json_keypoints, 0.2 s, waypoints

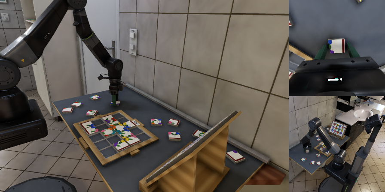R 567 17 29, 0 0 -100, 63 78 0, 66. Base. Camera 98 -869 500, 56 72 -40, 80 -60 4
{"arm": {"points": [566.9, 17.1, 148.8, 539.7, -15.9, 28.8, 593.4, 50.7, 28.8]}, "base": [0.0, 0.0, 0.000]}

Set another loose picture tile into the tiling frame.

{"arm": {"points": [566.6, 16.7, 149.1, 544.6, -9.1, 29.1, 587.5, 43.1, 29.0]}, "base": [0.0, 0.2, 0.000]}
